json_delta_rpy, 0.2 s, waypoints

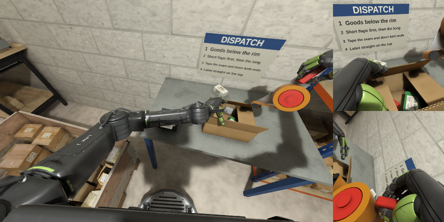R 523 -510 1158, 36 4 -93, 57 78 25, 16, tips 16 32 124, 21 63 125, 4 62 125, -12 60 121, -28 59 109. L 501 -262 969, 8 -67 -74, -93 21 -29, 96, tips 17 17 121, 21 -105 125, 4 -107 126, -12 -107 122, -28 -105 102. Base. Head 3 50. Camera 99 0 1434, 64 4 -76, 5 -100 0

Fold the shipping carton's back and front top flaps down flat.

{"right": {"position": {"x": -5.9, "y": -14.8, "z": -11.8}, "rotation": {"roll": -7.4, "pitch": -1.6, "yaw": 3.6}, "grip": 0.01, "thumb": {"thumb_x": 0.5, "thumb_y": 38.5, "thumb_z": -20.0}, "index": {"index_x": -1.2, "index_y": -20.1, "index_z": -8.0}, "middle": {"middle_x": 0.7, "middle_y": -12.6, "middle_z": -5.6}, "ring": {"ring_x": 0.9, "ring_y": -5.6, "ring_z": -1.9}, "little": {"little_x": 0.1, "little_y": -0.3, "little_z": -0.1}}, "left": {"position": {"x": 35.5, "y": -5.4, "z": 9.1}, "rotation": {"roll": -3.0, "pitch": -8.1, "yaw": 0.2}, "grip": 0.93, "thumb": {"thumb_x": -3.0, "thumb_y": -8.0, "thumb_z": 3.0}, "index": {"index_x": 0.1, "index_y": -1.3, "index_z": -0.7}, "middle": {"middle_x": 0.0, "middle_y": -0.2, "middle_z": 0.0}, "ring": {"ring_x": 0.0, "ring_y": -0.2, "ring_z": 0.0}, "little": {"little_x": 0.2, "little_y": 0.2, "little_z": -0.3}}}
